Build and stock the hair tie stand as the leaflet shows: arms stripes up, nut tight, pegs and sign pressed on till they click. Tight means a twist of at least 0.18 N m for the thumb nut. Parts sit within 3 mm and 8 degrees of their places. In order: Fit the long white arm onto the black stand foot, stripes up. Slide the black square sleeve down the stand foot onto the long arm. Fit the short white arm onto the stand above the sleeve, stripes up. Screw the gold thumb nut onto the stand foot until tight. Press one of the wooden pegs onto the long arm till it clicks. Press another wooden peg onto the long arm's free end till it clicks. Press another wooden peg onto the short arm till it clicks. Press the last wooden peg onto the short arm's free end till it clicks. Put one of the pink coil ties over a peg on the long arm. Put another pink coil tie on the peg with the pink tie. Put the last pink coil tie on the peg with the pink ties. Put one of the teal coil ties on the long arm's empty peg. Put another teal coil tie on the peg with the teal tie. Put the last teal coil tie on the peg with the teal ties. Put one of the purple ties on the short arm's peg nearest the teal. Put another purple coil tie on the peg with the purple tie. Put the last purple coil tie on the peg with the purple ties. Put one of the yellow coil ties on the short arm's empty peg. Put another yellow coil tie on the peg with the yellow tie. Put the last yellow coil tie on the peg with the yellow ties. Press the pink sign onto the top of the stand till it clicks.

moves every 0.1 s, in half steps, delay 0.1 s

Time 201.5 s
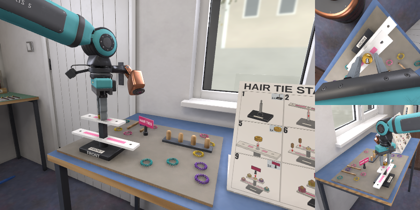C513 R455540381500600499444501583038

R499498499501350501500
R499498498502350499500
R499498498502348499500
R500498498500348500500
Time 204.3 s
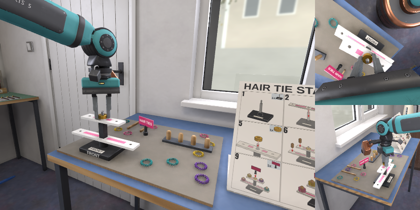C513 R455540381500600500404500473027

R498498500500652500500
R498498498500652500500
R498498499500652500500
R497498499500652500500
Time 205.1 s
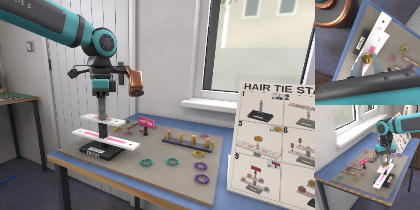C513 R455540381500600500481500598027

R498498500500652500500
R498498498500652500500
R497498499500652500500
R497498499500652500500
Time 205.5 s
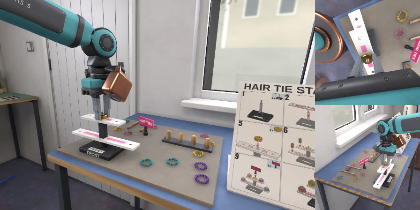C513 R455541381500600500560500580027

R497498500500652500500
R497498500500652500500
R498498499500650500500
R498498500500644500500
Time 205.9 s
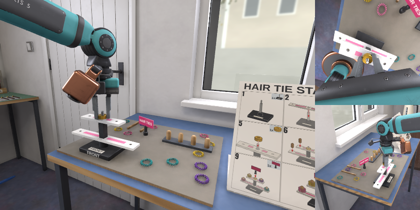C513 R455541381500600500600500510027

R498498500500606500500
hold
hold
hold
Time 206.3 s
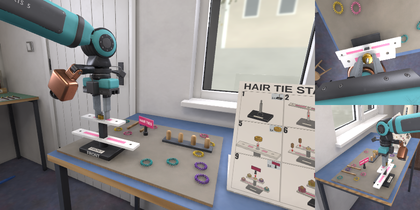C513 R455541381500600500590500456027

hold
hold
R497498499500500500511
hold
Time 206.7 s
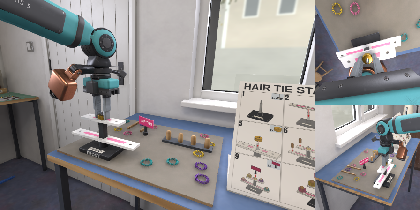C513 R455541381500600500589500455028

hold
R499496498
R499496498500474500500
R499496498500430500500
R499498498500388500500
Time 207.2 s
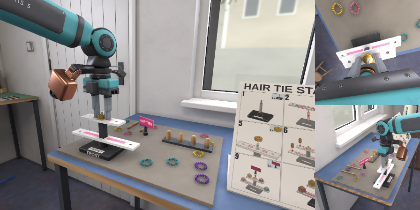C513 R455540381500600500590500456038

R499498498500362500500
R498498498500352500500
R498498500500350500500
R498498500500348500500
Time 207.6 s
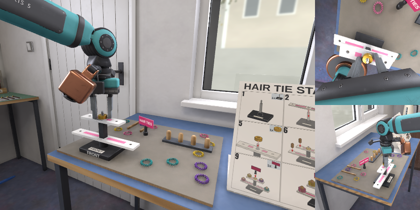C513 R455541381500600500598500520038

R498498499500348500500
R498498499500348500500
R499498499501350499500
R499498498502350499500
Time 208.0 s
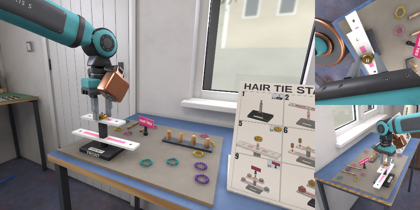C513 R455541381499600500551501586038

R499498498502350499500
R498498498500348500500
R498498498500348500500
R498498499500348500500
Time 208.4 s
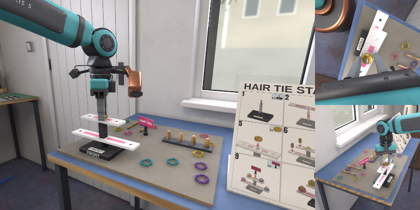C513 R455541381500600500471500596038

R498496499503348499500
R498496499503348500500
R499498498503348500500
R499498498500350500500
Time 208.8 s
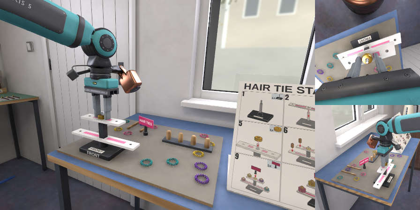C513 R455540381500600500410500543038

R500498498500350500500
R498498498500350500500
R498498498500348500500
R498498499500348500500
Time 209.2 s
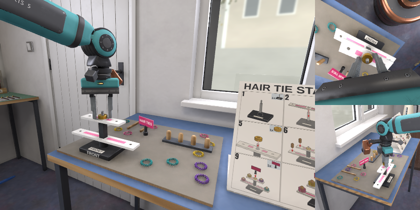C513 R455541381500600500407500463038

R498498499500348500500
R499498499500348500500
R499498498498348501500
R499498498498374501500
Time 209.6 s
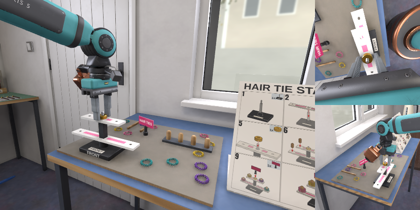C513 R455541381500600500465500406038

R500498500500418500500
R498498500500460500500
hold
R498498498500496500462
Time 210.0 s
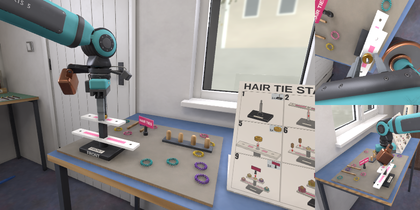C513 R455541381500600500519500402038

hold
hold
hold
R498496500500526500500
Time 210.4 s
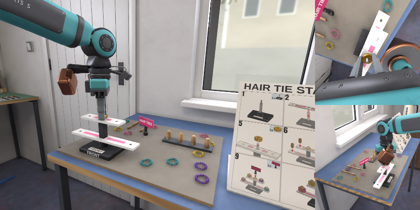C513 R455541381500600500521500402027

R498498500500570500500
R498498500500612500500
R498498500500638500500
R500498498500648500500
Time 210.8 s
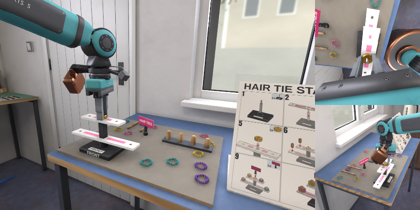C513 R455541381500600500484500401027

R499498498500650500500
R499498498500650500500
R499498498500652500500
R498498499500652500500
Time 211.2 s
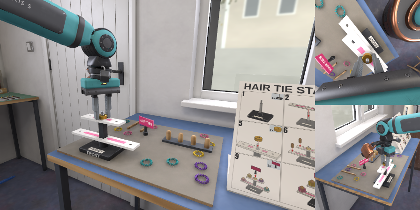C513 R455541381500600500417500444027

R498498499500652500500
R499498498500652500500
R498498498500652500500
R498498498500652500500
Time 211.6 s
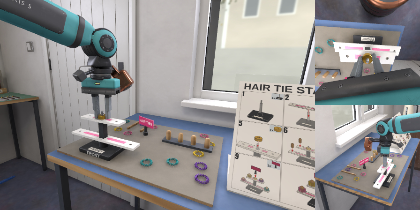C513 R455541381500600500403500524027

R497498499500652500500
R497498499500652500500
R497498497500652500500
R497498498500650500500
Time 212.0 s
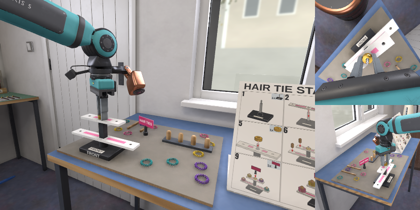C513 R456541381500600500452500588027

R496498498500650500500
R496498499500652500500
R498498498500652500500
R498498498500652500500
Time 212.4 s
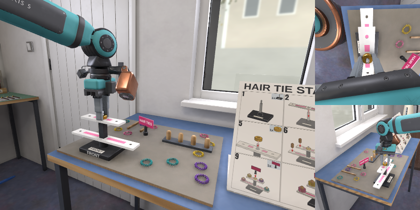C513 R456541381500600500532500595027

R497498499500652500500
R497498500500636500500
R499498499500468500500
hold
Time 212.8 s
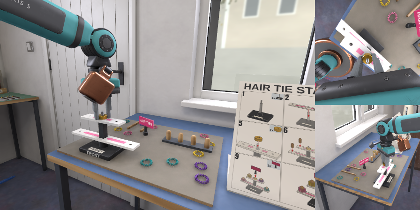C513 R455541381501600500589499545028

hold
hold
hold
R499498499501502499500
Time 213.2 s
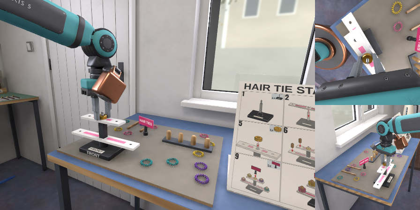C513 R455541381500600500567500575029

R499498498500520500500
R499498498500534500500
R499498499500538500500
R499498499500530500500
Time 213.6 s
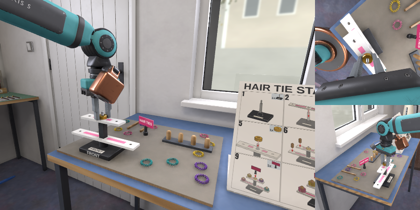C513 R455541381500600500574500568029

hold
hold
hold
hold
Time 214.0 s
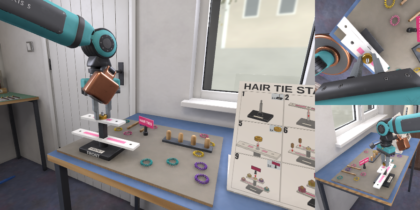C513 R455541381500600500580500560028

R498498499500512500500
R498498499500526500500
R498498499500538500500
R498498499500540500500
R498498499500534500500
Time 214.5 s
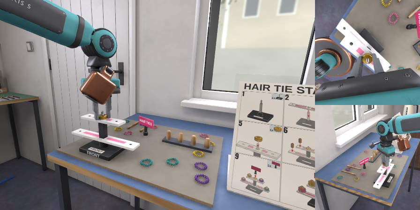C513 R455541381500600500585500552028

hold
hold
hold
hold
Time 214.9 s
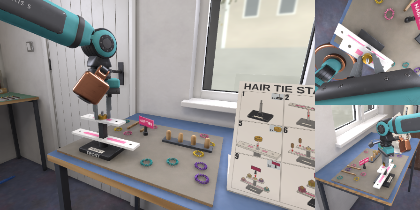C513 R455541381500600500591500541028

R498498499500504500514
hold
hold
hold
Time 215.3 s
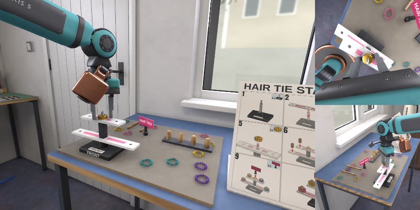C513 R455541381500600500592500539042

hold
hold
R504472500
R510446502501498498491
R527428509
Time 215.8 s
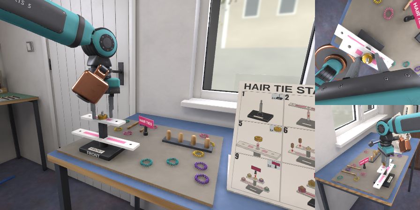C513 R456539381500600500592500539042

R548430516501496498500
R577452529500492500500
R603476538500490500500
R623504544500488500500
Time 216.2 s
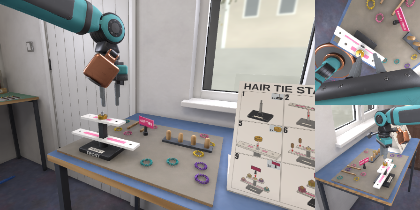C513 R464530384500600500591500541033

R630524547500488500500
R633542547500488500500
R631554546501488498500
R630564546501488498500
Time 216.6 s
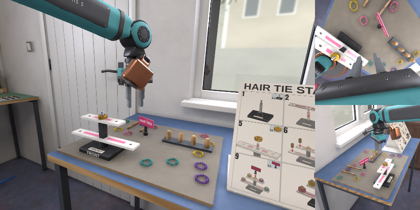C513 R484533392500600500588500547033

R624568545501488498500
R614568542501490498500
R600564536501490498500
R578556529501492498500
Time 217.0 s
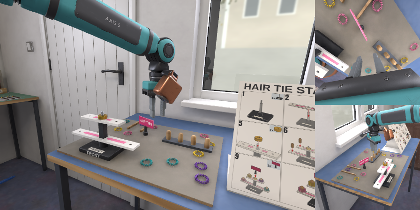C513 R504544399500600500585500553033

R558546520
R535536513
R517528507499498497500
R506518502
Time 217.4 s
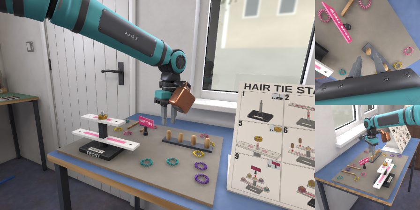C513 R513552402500600500583500555033

hold
hold
hold
hold
R497512501
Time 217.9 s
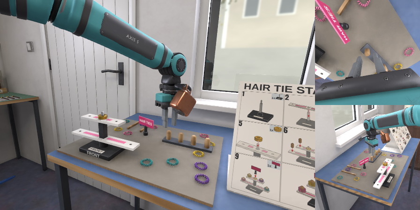C513 R514554402501600500583499556033

R497526501
R497540501
R497542501502500501500
R498536499
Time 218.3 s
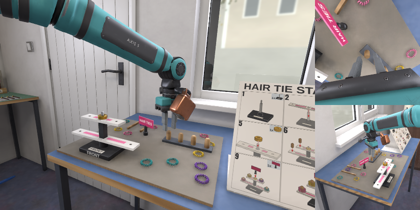C513 R514558403501600500583499556033

R498528499
hold
hold
hold
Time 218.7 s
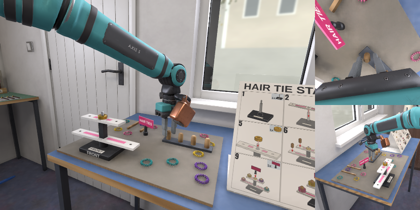C513 R514563403500600501583500556033

R498498499500500500467
hold
hold
hold
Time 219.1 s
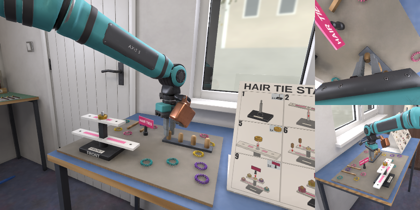C513 R514563403500600501583500556018

R498496499
R497484498
R493472496
R477460480
R458456459500498500500
R434452433
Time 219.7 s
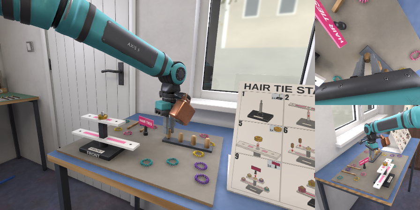C513 R513561402500600501583500556018

R415450415500496500500
R403448401498496499500
R398448398498494499500
R399452400
